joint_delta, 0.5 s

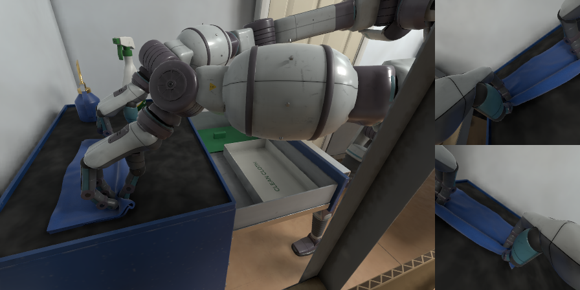R joints 82 21 -76 50 48 -49 38, 990 -150 184, 9 0 -100, 100 1 9, 3, tips 20 43 153, 26 67 155, 6 67 154. L joints 83 13 -77 47 42 -53 44, 991 73 183, 10 5 -99, -100 -1 -10, 2, tips 22 -50 151, 29 -74 154, 5 -71 154. Torso joints 558. Base. Camera 926 425 507, -33 -78 -53, -93 36 5

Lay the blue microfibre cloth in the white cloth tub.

R513511539500578469452497t504533486i502478490m501491496 L530487505491523434465498t502476490i499521492m501509496 B500500500
